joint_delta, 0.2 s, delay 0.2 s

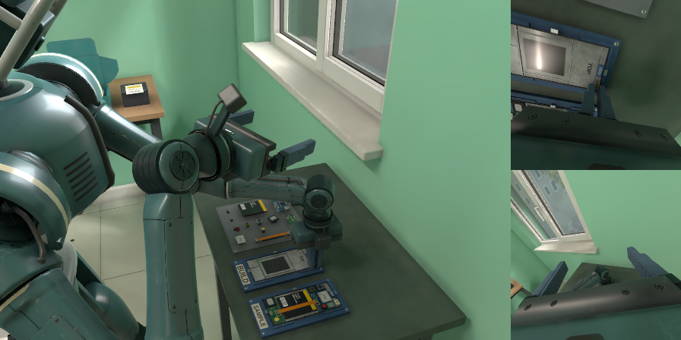R joints 41 35 -13 143 -131 74 32, 436 -111 470, 78 60 -16, 59 -80 -12, 110. L joints 50 -14 -17 37 3 -89 -63, 571 46 25, 0 3 -100, 99 10 0, 7. Torso joints 448. Base. Camera 299 -669 757, 15 84 -53, 98 -20 -3

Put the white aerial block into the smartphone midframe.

L503498501492499504505506
